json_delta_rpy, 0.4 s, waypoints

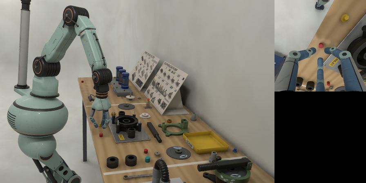R 31 -456 68, 0 1 -100, 89 -45 -1, 28, tips 0 -22 147, 19 11 147, -19 11 146. Base. Camera -720 -1447 641, 68 67 -30, 72 -70 5

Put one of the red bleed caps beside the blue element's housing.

{"arm": {"position": {"x": 2.8, "y": 2.8, "z": -48.6}, "rotation": {"roll": -0.3, "pitch": -0.1, "yaw": -0.1}, "grip": 0.20, "thumb": {"thumb_x": 0.0, "thumb_y": -0.4, "thumb_z": -0.9}, "index": {"index_x": 0.3, "index_y": 0.4, "index_z": -0.4}, "middle": {"middle_x": -0.2, "middle_y": 0.2, "middle_z": 0.1}}, "base": {"forward": 0.0, "left": -0.2, "turn_left": 0.0}}
